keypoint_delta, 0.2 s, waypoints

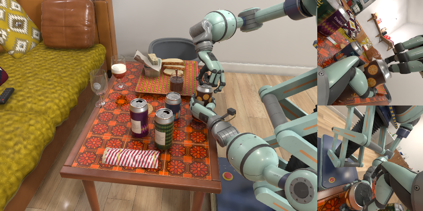R 192 488 762, -18 96 -20, 56 -6 -82, 39, tips 14 10 113, 15 83 115, 6 44 74, -10 40 66. L 190 553 801, 26 0 97, 96 -1 -26, 35, tips 15 -21 124, 21 -77 125, 4 -65 125, -12 -72 121. Camera 641, 1 60 80, 100 -1 0

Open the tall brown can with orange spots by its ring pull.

R501502498504499496499500503t500500501i500500500m500500500r500500501 L500500501485501503515500496t499486498i500507499m500505498r500501500
